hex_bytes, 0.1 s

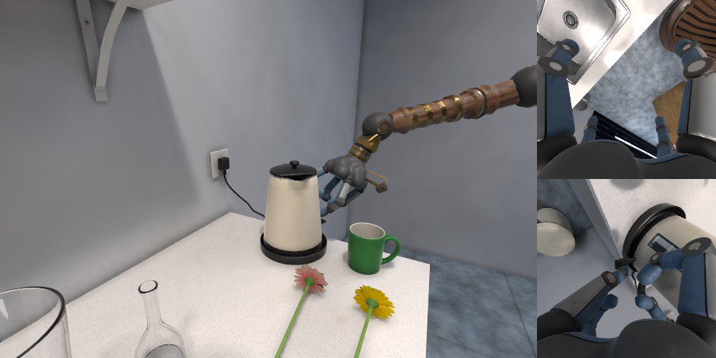R 153 321 709, -52 85 -10, -85 -51 14, 15, tips 0 0 179, 34 0 132, 0 35 132, -34 0 132. L -90 -3 -241, 0 100 0, 52 0 85, 195, tips 0 110 179, 110 0 179, 0 -110 179, -110 0 179. Camera 392, -1 30 96, 100 2 0

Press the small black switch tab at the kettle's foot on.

7F07D48457FF801811EC0800800800800800800800800800800800800805801801800800800000800800800800800800800800800800800800
